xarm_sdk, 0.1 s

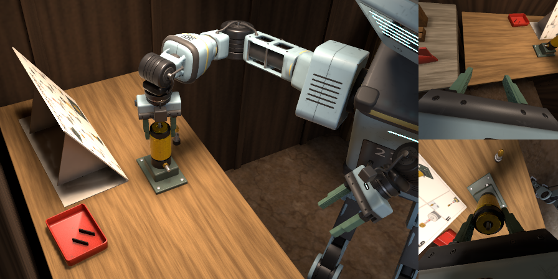R 249 -634 159, 0 0 -100, -64 77 0, 59. L 343 -126 226, 45 -55 -70, -78 -63 -1, 68. Base. Camera 1080 -54 1078, -65 -34 -68, -49 87 4
right.set_servo_cartesian([249.0, -633.9, 158.6, 179.9, 0.0, -140.0])
right.set_gripper_position(456)
left.set_servo_cartesian([342.8, -125.6, 226.1, -179.3, -45.6, -51.7])
left.set_gripper_position(526)
base.move(0.0, 0.0, 0.0)

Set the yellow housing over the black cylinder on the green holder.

right.set_servo_cartesian([249.1, -635.3, 156.6, 179.9, 0.0, -169.5])
right.set_gripper_position(379)
left.set_servo_cartesian([343.1, -126.5, 226.2, -179.3, -45.6, -51.8])
base.move(-0.1, 0.1, 0.0)
